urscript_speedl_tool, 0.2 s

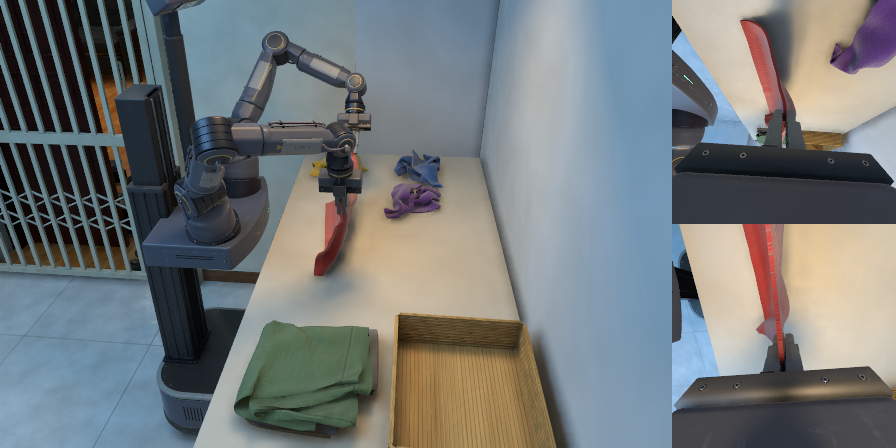R 6 760 1323, 2 99 17, 99 -1 -11, 3. L 46 762 1718, -6 79 -61, 99 -1 -11, 4. Base. Camera 973, -1 52 85, 100 1 0

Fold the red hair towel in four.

speedl(in_tool([0.018, -0.112, -0.117, -0.01, -0.31, 0.02]), a=5) # right
rq_move(255) # right
speedl(in_tool([-0.072, -0.111, -0.095, -0.02, -0.04, -0.02]), a=5) # left
rq_move(252) # left
set_base([0.000, 0.000, 0.00])
